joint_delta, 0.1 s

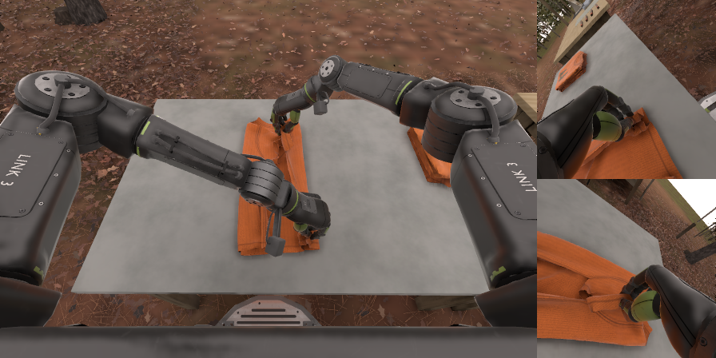R joints 85 15 -105 46 134 -52 -62, 620 -47 76, 0 3 -100, 25 97 3, 0, tips 16 45 122, 22 58 126, 4 56 124, -13 50 122, -28 53 109. L joints 90 14 -115 114 62 -33 26, 306 -92 46, 0 1 -100, -4 100 1, 0, tips 16 -49 121, 23 -60 126, 3 -52 124, -12 -50 122, -28 -52 110. Torso joints 393. Base. Head 0 55. Camera 96 0 571, 57 0 -82, 0 -100 0

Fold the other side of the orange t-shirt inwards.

R488491503493496510499500t505536477i497473487m501490495r500500500l500501500 L494504496499492502499500t505468479i497527488m502510495r500500500l500500500
